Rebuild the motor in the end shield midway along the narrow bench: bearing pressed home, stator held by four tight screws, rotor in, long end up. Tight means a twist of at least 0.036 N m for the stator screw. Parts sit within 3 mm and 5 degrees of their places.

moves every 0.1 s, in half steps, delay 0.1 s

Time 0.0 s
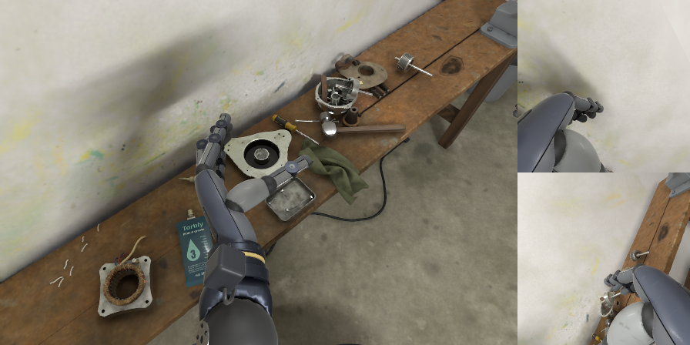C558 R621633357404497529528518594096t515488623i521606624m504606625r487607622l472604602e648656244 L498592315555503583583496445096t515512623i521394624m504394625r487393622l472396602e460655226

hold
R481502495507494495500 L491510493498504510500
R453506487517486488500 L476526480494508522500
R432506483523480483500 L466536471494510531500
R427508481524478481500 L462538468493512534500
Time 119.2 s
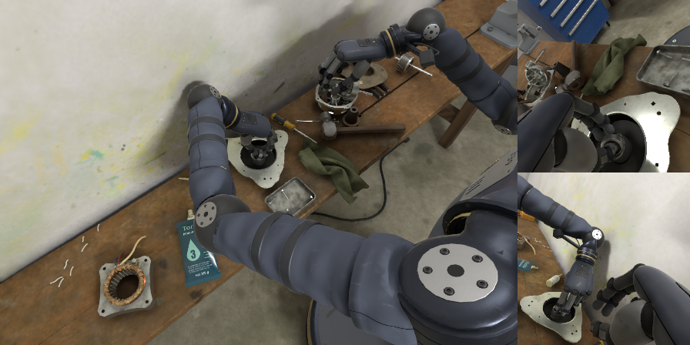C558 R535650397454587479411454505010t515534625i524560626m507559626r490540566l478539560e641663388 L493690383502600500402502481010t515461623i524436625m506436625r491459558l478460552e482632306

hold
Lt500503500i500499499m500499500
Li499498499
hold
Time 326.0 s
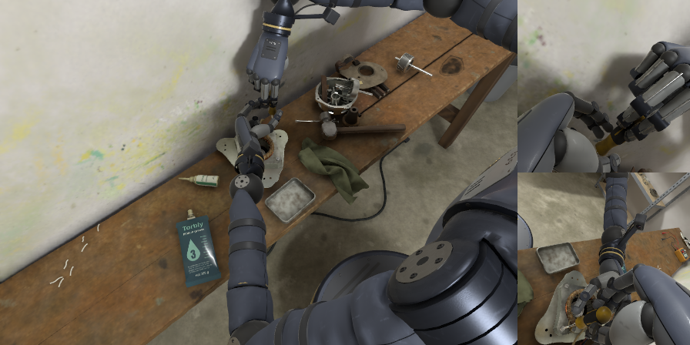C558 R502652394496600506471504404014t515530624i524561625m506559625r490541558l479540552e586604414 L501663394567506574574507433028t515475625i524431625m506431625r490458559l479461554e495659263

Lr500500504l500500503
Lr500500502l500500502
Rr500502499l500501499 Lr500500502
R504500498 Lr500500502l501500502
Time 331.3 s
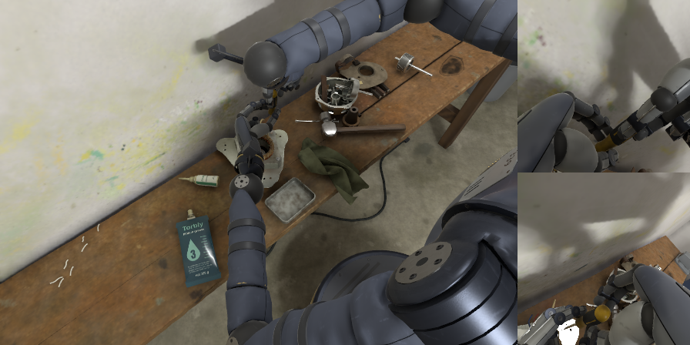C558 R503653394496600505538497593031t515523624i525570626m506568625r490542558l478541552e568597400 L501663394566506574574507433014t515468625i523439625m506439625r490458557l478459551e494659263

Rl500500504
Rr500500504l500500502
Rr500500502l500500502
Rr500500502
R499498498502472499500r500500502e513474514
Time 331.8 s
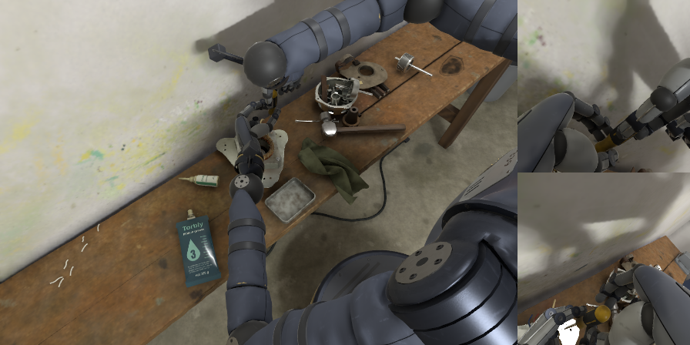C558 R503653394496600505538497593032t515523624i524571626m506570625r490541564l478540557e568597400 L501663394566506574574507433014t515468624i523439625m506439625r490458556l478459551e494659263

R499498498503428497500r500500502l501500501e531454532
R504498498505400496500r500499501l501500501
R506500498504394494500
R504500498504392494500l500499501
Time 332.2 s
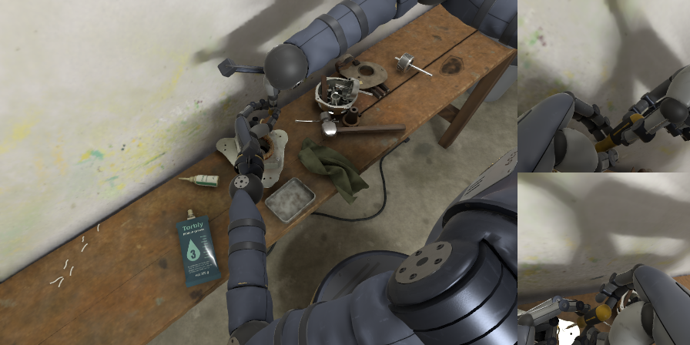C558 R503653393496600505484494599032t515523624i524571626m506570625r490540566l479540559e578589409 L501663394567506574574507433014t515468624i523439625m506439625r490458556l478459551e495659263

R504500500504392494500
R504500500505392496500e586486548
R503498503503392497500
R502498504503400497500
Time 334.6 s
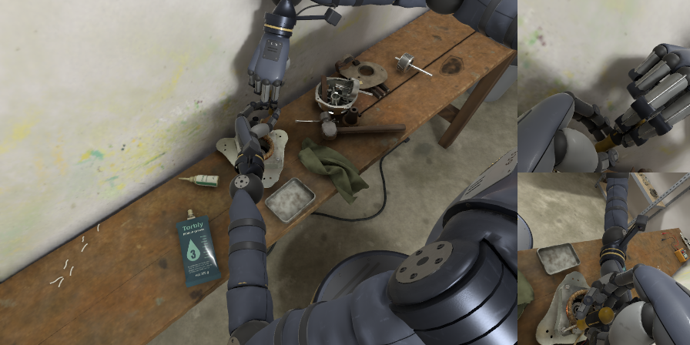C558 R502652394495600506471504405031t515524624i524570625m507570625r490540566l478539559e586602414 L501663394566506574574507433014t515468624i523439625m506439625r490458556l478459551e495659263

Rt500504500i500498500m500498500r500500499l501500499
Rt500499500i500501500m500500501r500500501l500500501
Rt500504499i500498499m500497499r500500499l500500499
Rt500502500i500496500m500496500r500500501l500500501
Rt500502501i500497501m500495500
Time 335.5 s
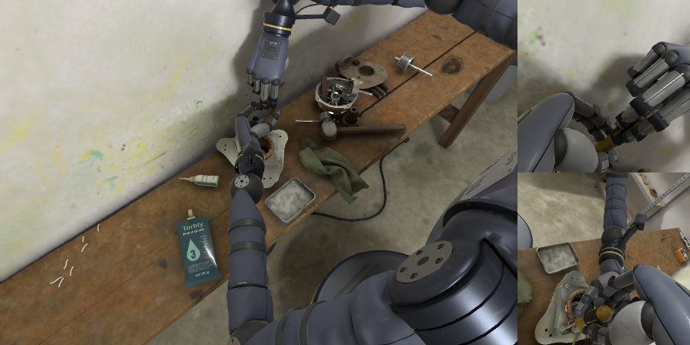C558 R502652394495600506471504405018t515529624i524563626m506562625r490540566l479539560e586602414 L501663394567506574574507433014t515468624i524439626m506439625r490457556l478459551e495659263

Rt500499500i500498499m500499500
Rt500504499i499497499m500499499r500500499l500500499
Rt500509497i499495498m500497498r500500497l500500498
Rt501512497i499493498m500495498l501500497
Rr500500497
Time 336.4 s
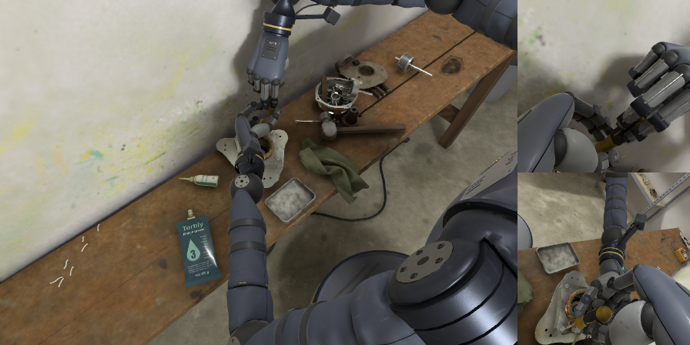C558 R502652394495600506470504405014t515531624i524561626m506560625r490540561l479540555e586602414 L501663394566506574574507433015t515469625i524439625m506439625r490457556l478459551e495659263

Lt500503500i500497500m500497500
Rr500501497l500501498 Lt500504500i500496500m500496500
Lt500505500i500494500m500494500r500502503l500501501
Lr500503504l501502505
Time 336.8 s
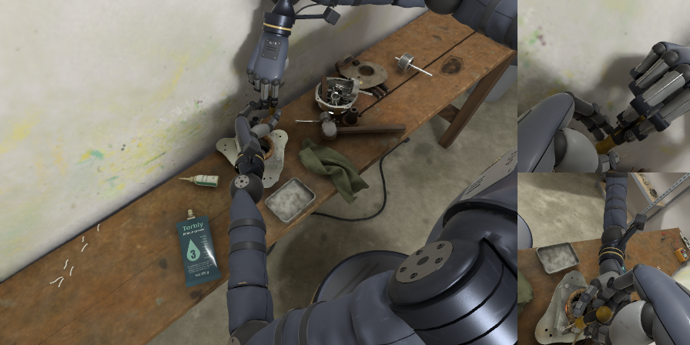C558 R502652394495600506471504405014t515531624i524561626m506559625r490541558l479540553e586602414 L501663394566506574574507433023t515473625i524435625m506435625r490457556l478459551e495659263

Rt501511497r499501499l500501499 Lr500502506l500501504
Ll500501503
Ll500500502
Rr500501499 Lr500500502
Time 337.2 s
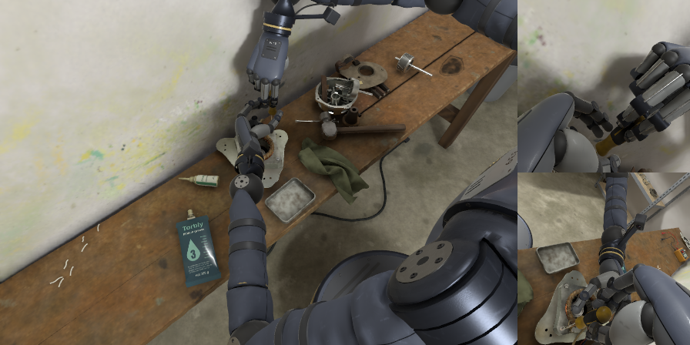C558 R502652394495600506471504405014t515531624i524561626m506559625r490542557l478541551e586602414 L501663394566506574574507433029t515476625i524431626m506431625r490460563l478460556e495659263

Lm501500500r500500502l501500502
R503500497 Lr500500502
R505500496500506500500 Lr500500502l500500502
R504502500499544503500 Lr500500502l500500502
R504502505495584504500e573488538
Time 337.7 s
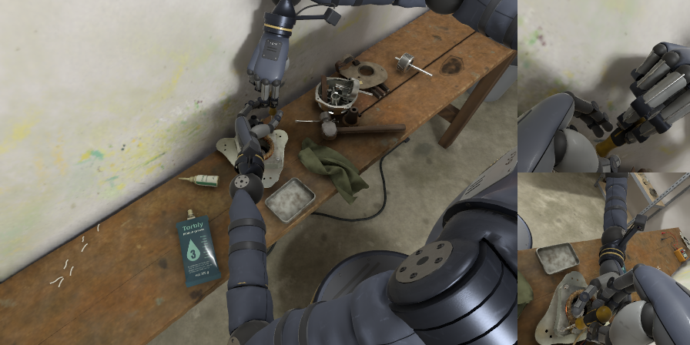C558 R502652394496600506465504406014t515531624i524561626m506559625r490542556l478541551e590603416 L501663394567506574574507433029t515476625i524431626m507431625r490460565l478461558e495659263

R506500504494592507500e572470537
R505502502496584506500
R504502498497578503500e538456517
R503502497495574504500
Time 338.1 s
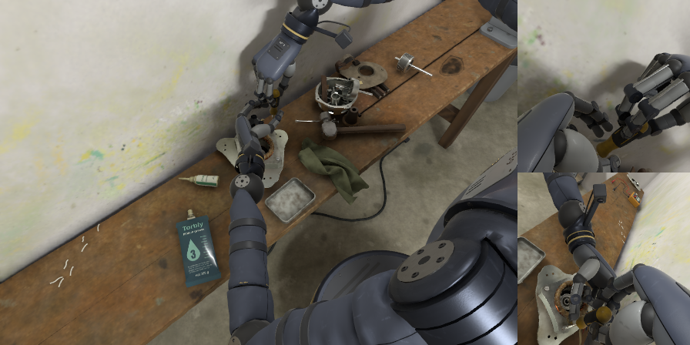C558 R503653395496600506416500446014t515531624i524560626m506559625r490542556l478541551e602595422 L501663394567506574574507433029t515476625i524431626m507431625r490460566l478461560e495659263

R503504497495572504500e516486506
R504504498495572504500
R502504499497576503500
R499502498497580503500
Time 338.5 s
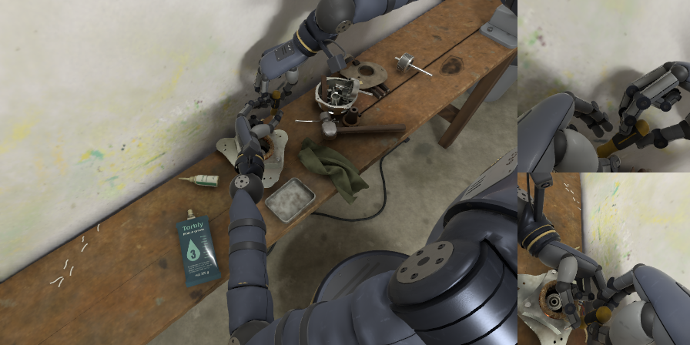C558 R504653394496600505400496496014t515531624i524560626m506559625r490542556l478541551e603593423 L501663394567506574574507433029t515476625i524431626m507431625r490460566l478461560e495659263

R497502497497586503500
R497502497495598504500
R497502497496608506500e425516467
R497502497496610506500
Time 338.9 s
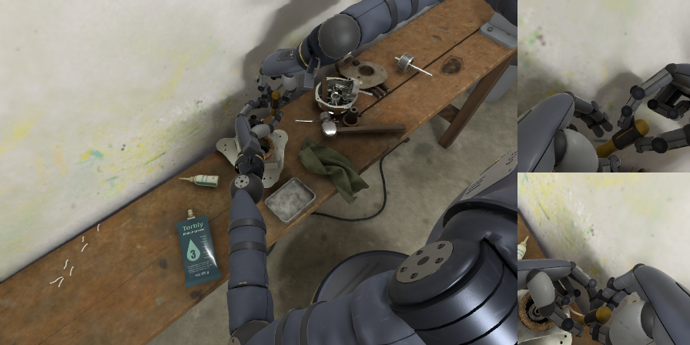C558 R503653393495600504419493559014t515531624i524560626m506559625r490542556l478541551e592596418 L501663394566506574574507433029t515476625i524431626m507431625r490460566l478461560e495659263

R497502497497610503500e413518448
R497502497494610502500
R497502497494610502500e416494436
R497502499494610502500e424478435
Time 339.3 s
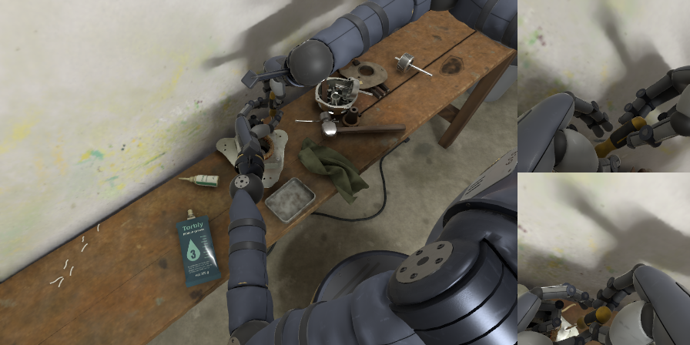C558 R502653393494600505487495599014t515531624i524560625m506559625r490542556l478541551e575598406 L501663394566506574574507433029t515476625i524431626m507431625r490460566l478461560e494659263

R499502503496590502500
R502502504498548501500
R504500505
R503502503499502498500
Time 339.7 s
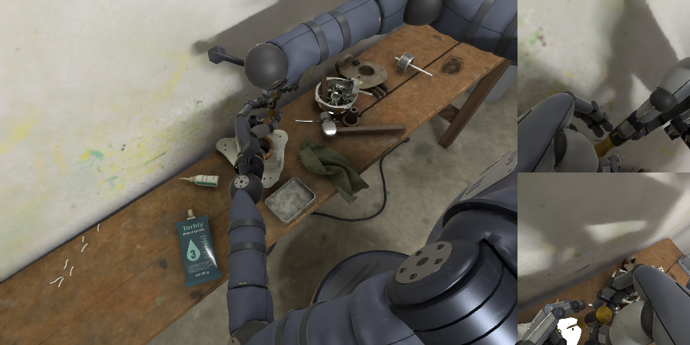C558 R502653394495600506538497593014t515531624i524560626m506559625r490542556l478541551e568598400 L501663394566506574574507433029t515476625i524431626m507431625r490460566l478461560e495659263

R503502501
hold
Rt503511497r500501500
Lt500494500i500506500m500505500
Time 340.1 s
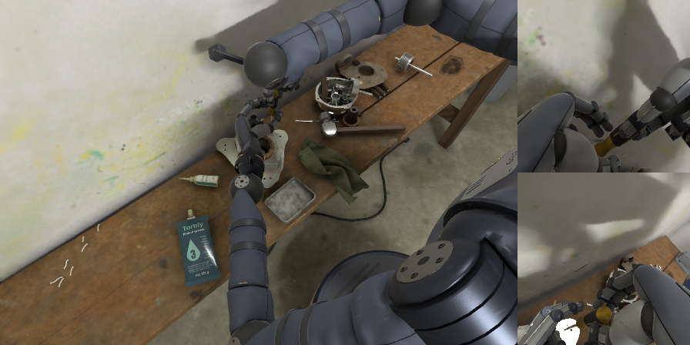C558 R502653394495600506538497593014t515531624i524560626m506559625r490542556l478541551e568598400 L501663394567506574574507433029t515476625i524431626m507431625r490460566l478461560e495659263

hold
Lt500494500i500506500m500506500
Lt500495500i500506500m500506500
Lt500499500i500506500m500506500
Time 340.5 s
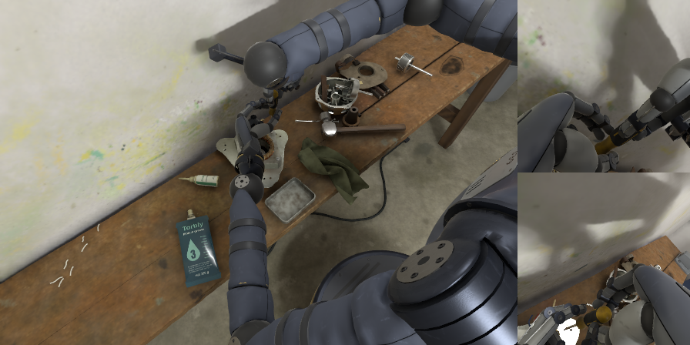C558 R503653394496600505538497593014t516531624i524561626m506559625r490543556l478541551e568598400 L501663394567506574574507433018t515470625i524437626m507437626r490460566l478461560e495659263

Li500506500m500506500
Lt500495499i499502499m499502499
Lt501489497i499503498m499502498r500500498l501500499
Lt501485496i499504498m499504497r500500497l501500497
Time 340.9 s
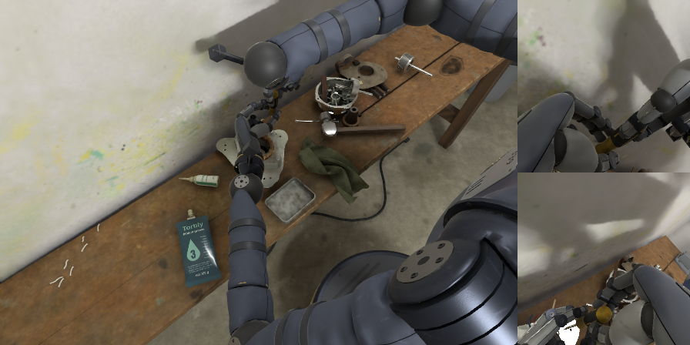C558 R503653394496600505538497593014t516531624i524561626m506559625r490543556l478541551e568598400 L501663394567506574574507433015t515470625i524440626m506439626r490460566l479461559e495659263

Li499506498m500505497
Lr500500497l501500497
Lm500506498r500500497l501500498
Ll500500498
Lr500500497l500500498
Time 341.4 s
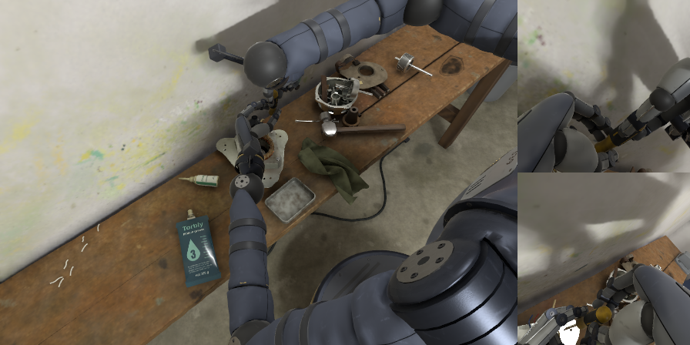C558 R503653394496600505538497593014t516531624i524561626m506559625r490543556l478541551e568598400 L501663394567506574574507433013t515469625i524440626m506440625r490460561l479460555e495659263

hold
Rt501506498i499496499m500498499 Lr500499497l500499498
Rt500501500i500499500m500499500
Rt500499500i500501500m500501500
Rt500498500i500503500m500503500 Lr500499498l500499498
Rt500497500i500504500m500504500
Rt500493500i500509500m500509500r500499502l500499501
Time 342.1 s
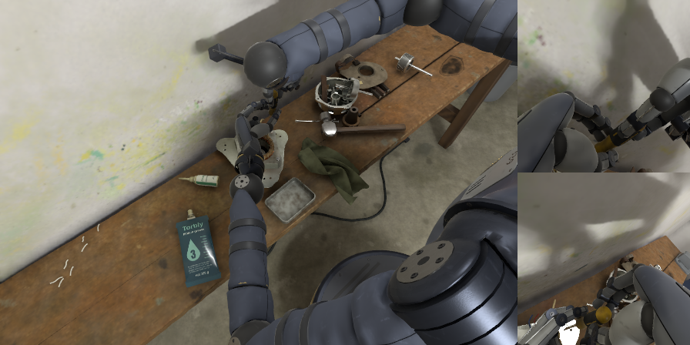C558 R503653394496600505538497593018t516528624i524563626m506561625r490543556l478541551e568598400 L501663394567506574574507433013t515469625i524440626m506440625r490459557l478459552e495659263

Rt500493500m500509500r500497503 Lr499499499
Rt500497500r500497504l501498505
Rr500499506l501499504
Rr500500505
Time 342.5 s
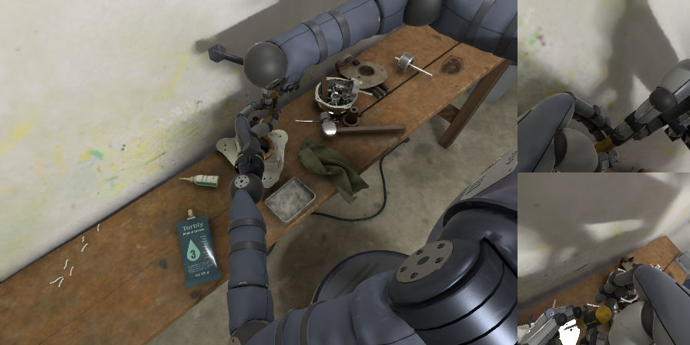C558 R503653394496600505538497593033t515522624i524571626m506570625r490540560l479540554e568598400 L501663394566506574574507433013t515469625i524440626m506440625r490458556l478459551e495659263

R500498500r500499503l500500502
Rr500500502l500500502
R499498498502480499500r500500502e506472508
R499500498503438497500l500500502e528452529
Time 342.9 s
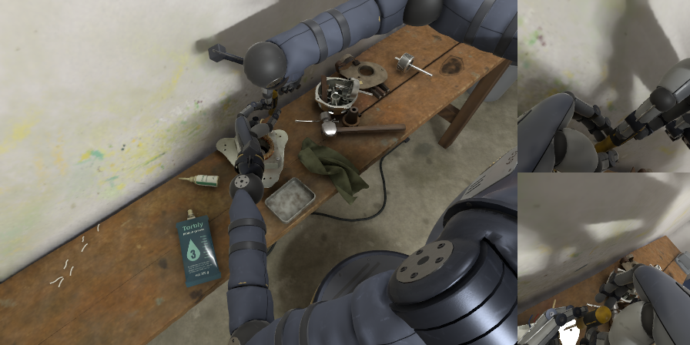C558 R502653394496600505536497593033t515523624i524571626m506571625r490540564l478539557e568596400 L501663394566506574574507433013t515469625i524440626m506440625r490458556l478459551e495659263

R502498499504404494500
R506500498504392494500
R506500498504392494500
R504500498504392494500
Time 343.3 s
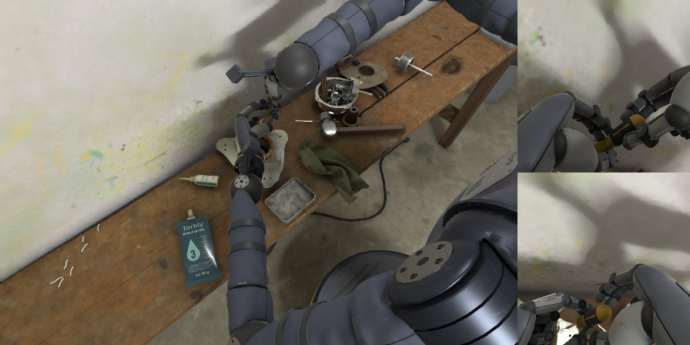C558 R503653393496600506468493595033t515523624i524571626m506571625r490540566l478539559e581589411 L501663394567506574574507433013t515469625i524440626m506440625r490458556l478459551e495659263

R503500501504392494500e587484550
R503500503502392495500
R502498506503398497500e575488533
R502498506503410497500
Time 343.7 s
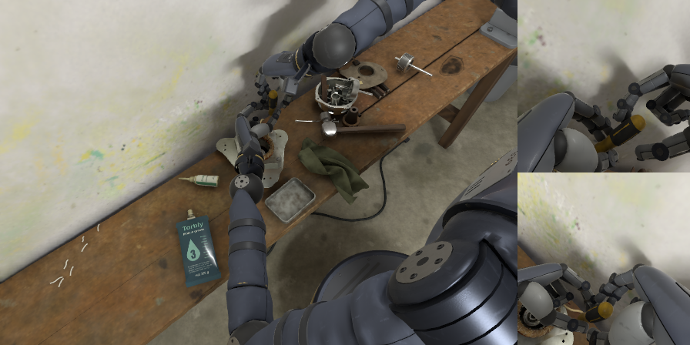C558 R504653393497600506410495543033t515523624i524571626m506571625r490540566l478539559e597586420 L501663394567506574574507433013t515469625i524440626m506440625r490458556l478459551e494659263

R500498504501420497500
R499500503501428497500
R498498505501434497500
R498498505501438497500
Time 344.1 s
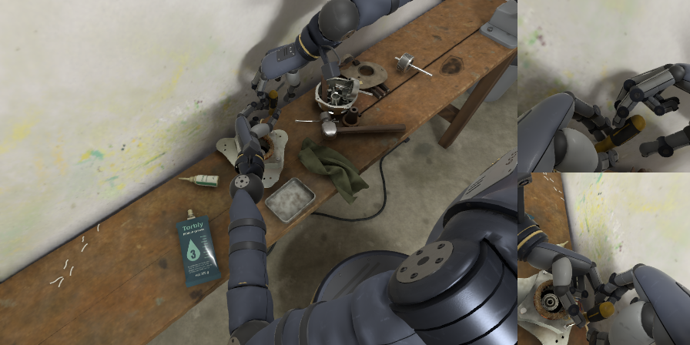C558 R504653394496600506401497486033t515523624i524571626m506571625r490540566l478539559e602585422 L501663394566506574574507433013t515469625i524440626m506440625r490458556l478459551e495659263

R497500503501438497500e499544503
R497500503503432497500e490572498
R497500503503422497500e476582491
R499500503503414497500
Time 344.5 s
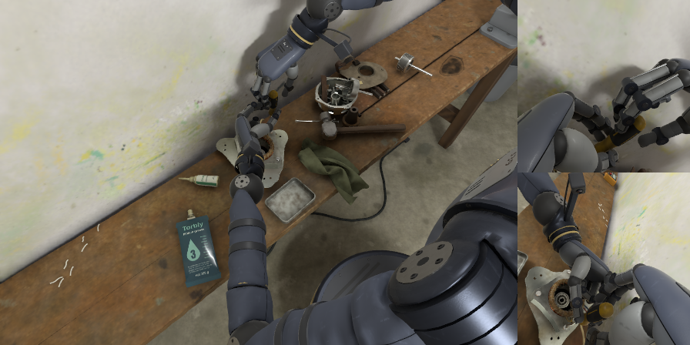C558 R503653395496600506419500442033t515523624i524571626m506571625r490540566l478539559e600598421 L501663394566506574574507433013t515469625i524440626m506440625r490458556l478459551e494659263

R498502501505404496500
R495500498505412496500
R495500493503448497500
R498498494
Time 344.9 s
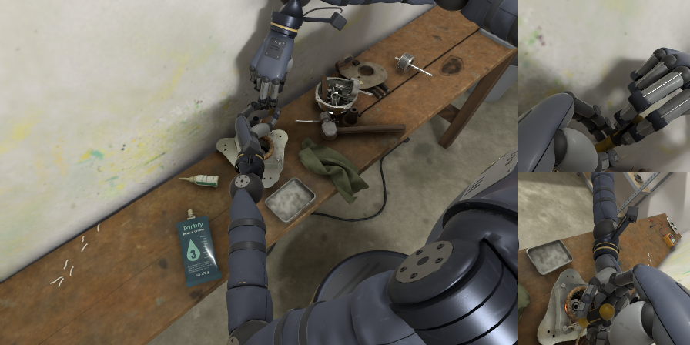C558 R503653394495600505468503405033t515523624i524571626m506571625r490540566l478539559e587603415 L501663394566506574574507433013t515469625i524440626m506440625r490458556l478459551e494659263

hold
R500500500
hold
hold
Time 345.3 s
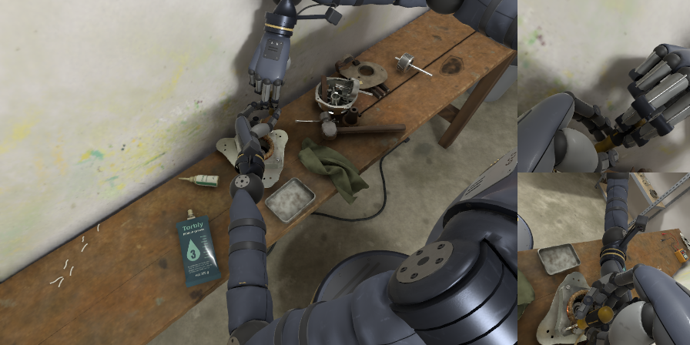C558 R503653394495600505471504404033t515523624i524571626m506571625r490540566l478539559e586602414 L501663394566506574574507433013t515469625i524440626m506440625r490458556l478459551e494659263

hold
R499500503t500502500i500497499m500498500
Rt500503499i499497499m500499500
R498500501t500508498i499495499m500497499r500501498l501500499
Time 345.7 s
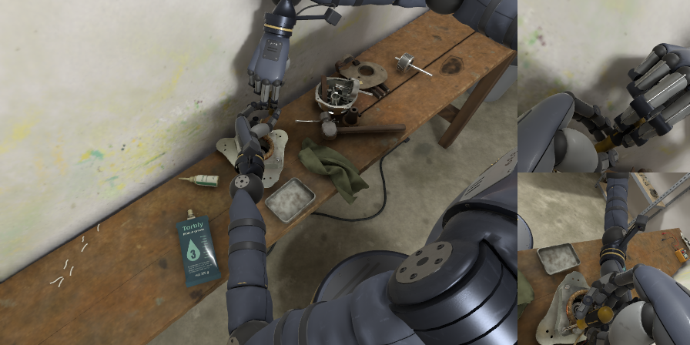C558 R502653394496600505471504405031t516524624i524569625m506570625r490540566l478539559e586602414 L501663394566506574574507433013t515469625i524440626m506440625r490458556l478459551e494659263

Rt500501500i499500500m501500500r500500501l501500501
Rt500503500i500499500m500498500r500500499l501500500
Rt500506499i500497499m500497499r500500497l500500497
Rt500499500i501500500m500500501r500500501l500499500
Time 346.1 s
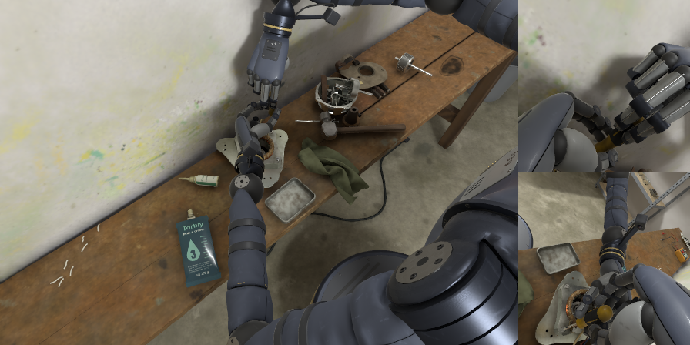C558 R502653394496600505471504405023t516529623i523567625m506567624r490540564l479539558e586602414 L501663394566506574574507433013t515469625i524440626m506440625r490458556l478459551e494659263

Rt499499501i500499501m500498501r500500502l500500501
Rt499495501i500499501m500497501
Ri500497501m500495500
Ri500495500m500495500
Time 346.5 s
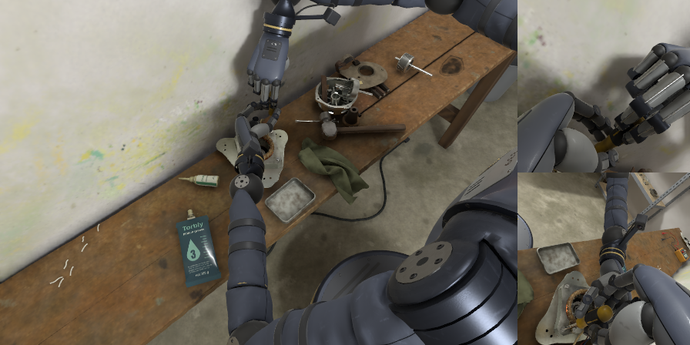C558 R502653394496600505471504405023t515526624i524565625m506564625r490540566l479539559e586602414 L501663394566506574574507433013t515469625i524440626m506440625r490458556l478459551e494659263

Ri500495500m500495500
Ri500494500m500495500
Ri500499499m500499499
Rt501505500i500497499m500498499r500500499
Rt501509498i499496498m500497498r500500497l500500498
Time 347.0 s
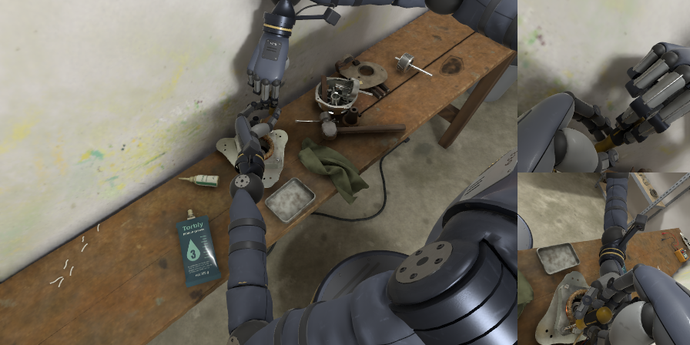C558 R502653394496600505471504404020t515526624i524561626m506560625r490540566l479539559e586602414 L501663394567506574574507433013t515468625i524440626m506440626r490458556l478459551e494659263

Rt501511497i499494498m500495498
Rr500500497l501500497
Rt500509498i499493498m500494498r500500497
R500498500r500500497l501501498
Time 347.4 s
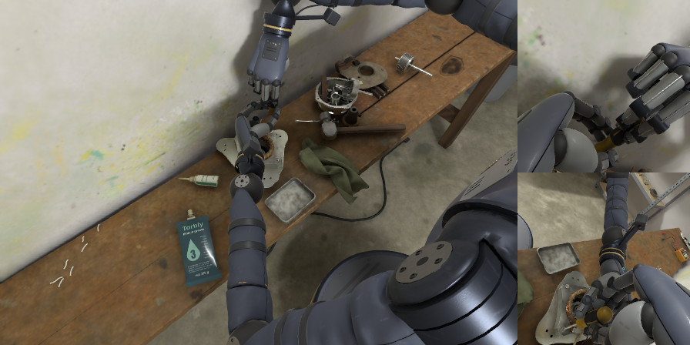C558 R502653394496600505471504405015t515530623i524560625m507560625r490540562l479539556e586602414 L501663394566506574574507433013t515468625i524440626m506440626r490458556l478459551e494659263

Rr500500497l500500498
Rr500500497l500500498
Lt500488496r500499500
Rr500501497l500501498 Lt500491498i499505499m500504498
Lt500497499i500502499m500502499
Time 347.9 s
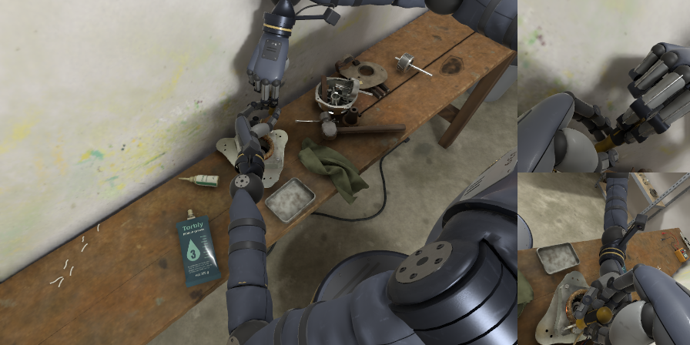C558 R502653394496600505471504405015t515530624i524560625m507559625r491540559l479540554e586602414 L501663394566506574574507433013t515468625i524440626m506440626r490457556l478459551e494659263

Lt500501500i500499500m500499500r500501500
Rr499501499l500501498 Lt500502500i500498500m500498500
Lt500503500i500497500m500497500
Lt500504500i500496500m500496500
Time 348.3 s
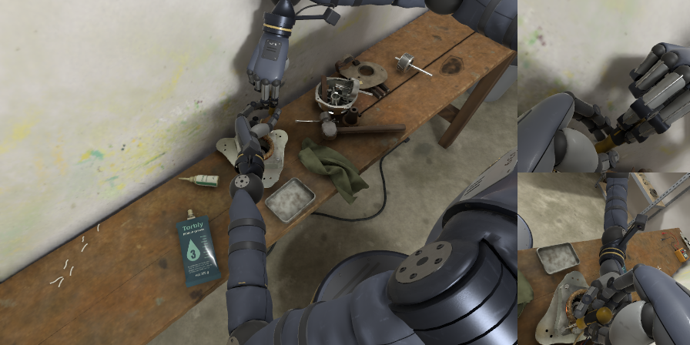C558 R502653394496600505471504405015t515530624i524559625m507559625r490541557l478541552e586602414 L501663394566506574574507433018t515471625i524438626m507438626r490458556l478459551e494659263

Rt501509498i499495499m499495498r500501499 Lt500505500i500493500m500494500r500500503l500500503
Lr500501504l500501503
Li500497500r500501507l501502506
Ll500501504
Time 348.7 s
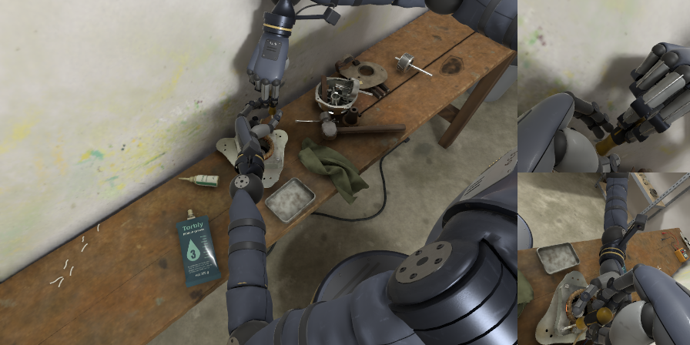C558 R502653394496600505471504405014t515529624i524559625m506559625r490542556l478541551e586602414 L501663394566506574574507433029t515475625i524431626m507432626r490459559l478459554e494659263

Lr500501504
Lr500500502l500500502
Lr500500502
Lr500500502
Ll501500501
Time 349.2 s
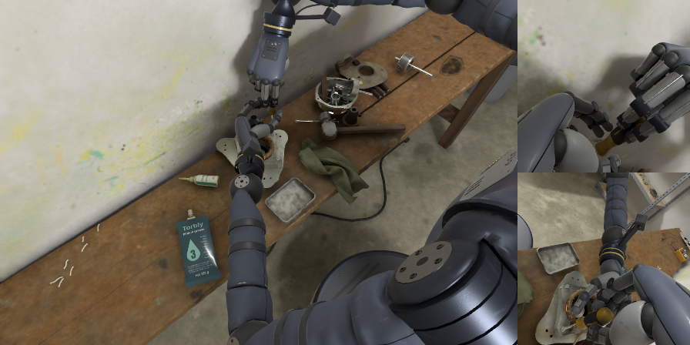C558 R502653394496600505471504405014t515529624i524559626m506559625r490542556l478541551e586602414 L501663394567506574574507433029t515476625i524431626m507431626r490460566l478460558e494659263

R502500499
R504500498500506500500
R504500500499544503500
R503502503498580505500e575492538
R506500504496592506500e574478536
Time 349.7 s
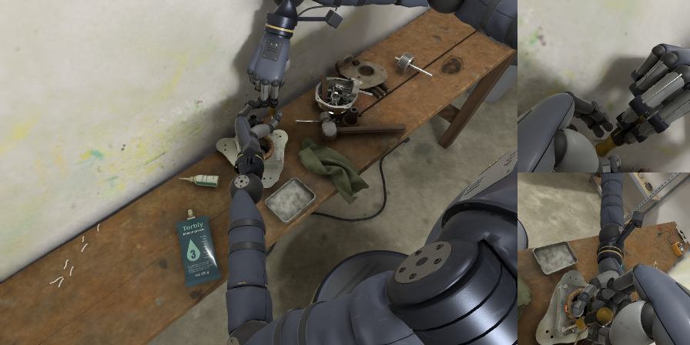C558 R502653394496600506451504413014t514529624i524559625m506559625r490542556l478541551e594602419 L501663394567506574574507433029t515476625i524431626m507431626r490460566l479460559e494659263

R505500502494586507500t502510497i499495498r500501500e559460527
R502502499496580506500
R501502497495574504500
R503502497495568504500e516488506
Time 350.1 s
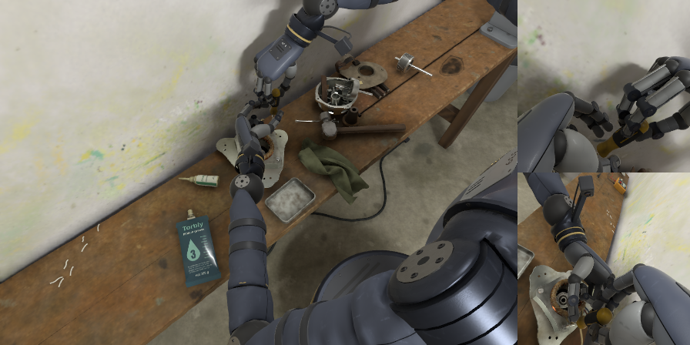C558 R503653395496600506409499458014t515529624i524559625m506558625r490543556l478541551e603593423 L501663394567506574574507433029t515476625i524431626m507431626r490460566l479460559e494659263

R504502498495570504500
R502502499497574503500
R499502498497578503500
R498502496495586504500
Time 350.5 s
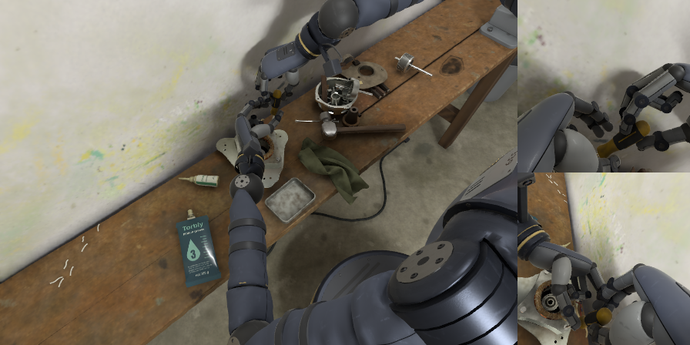C558 R504653394496600505401495509014t515529624i524559625m506558625r490543556l478541551e602594422 L501663394567506574574507433029t515476625i524431626m507431626r490460566l479460559e494659263

R497502497495596504500
R497502497496604506500
R497502497498606505500e414516456 Lt500499500
R497500497497606503500
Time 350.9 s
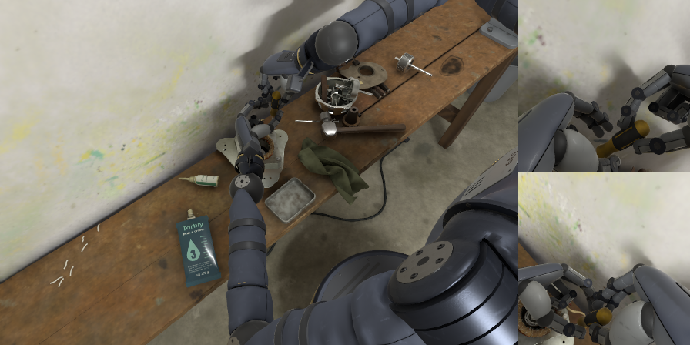C558 R503653393494600505431493572014t515529624i524559625m506558625r490543556l478541551e589598416 L501663394566506574574507433029t515476625i524431626m507431626r490460566l479460559e494659263

R497500497494606502500e415518443
R497502497494608502500e417498438
R497502499494606502500e423466437
R500500500496578502500e445458452
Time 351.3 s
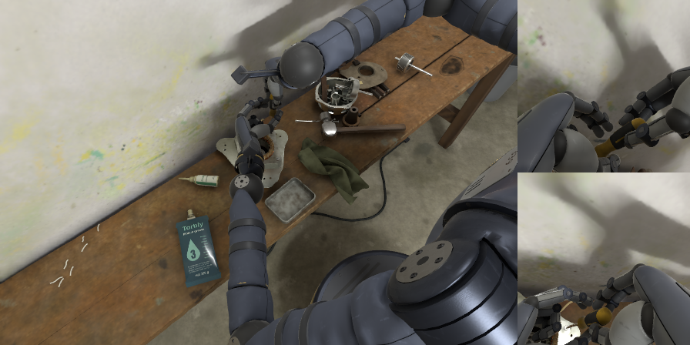C558 R502653393495600505502495600014t515529624i524559625m506558625r490543556l478541551e572597404 L501663394567506574574507433029t515475625i524431626m507431626r490460566l479460559e495659263

R502500504500538500500e475470478
R503500507
hold
hold
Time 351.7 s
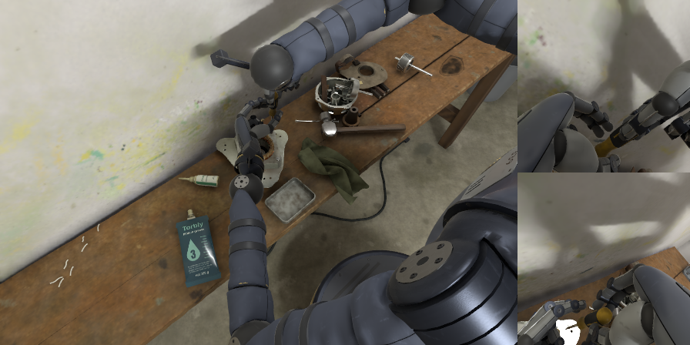C558 R503653394495600506528496596014t515529624i524559625m506558625r490543556l478541551e569593401 L501663394567506574574507433029t515475625i524431626m507431626r490460566l479460559e495659263

hold
Lt500494500i500507500m500506500
hold
Lt500494500i499507500m500506500
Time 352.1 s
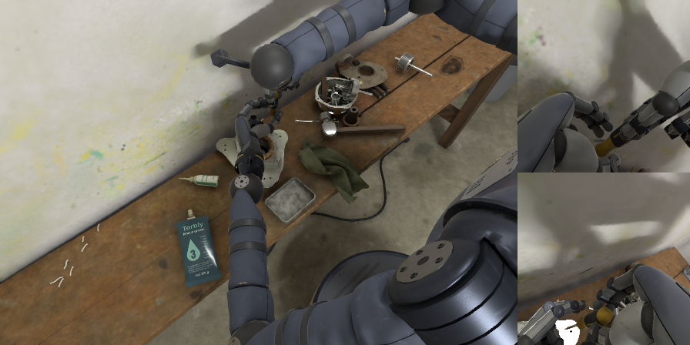C558 R503653394496600506528496596014t515529624i524559625m506558625r490543556l478541551e569593401 L501663394567506574574507433023t515472625i524434626m507434626r490460566l479460559e495659263

Lt500500499i499507499m500506499
Li500507499m500506499
Li500506500m500506500
Lt500495499i500501499m499500499
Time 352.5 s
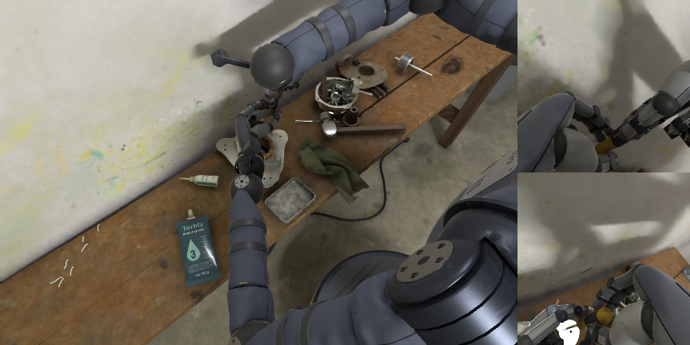C558 R503653394496600506527496596014t515529624i524559625m506558625r490543556l478541551e569593401 L501663394566506574574507433016t515472624i524442626m507440625r490460566l479460559e495659263

Lt501490499i499502499m499501499r500500498l500500499
Lt501485497i499504498m499503498r500500497l500500497
Lm500505498
Li499507498m500506498r500500497
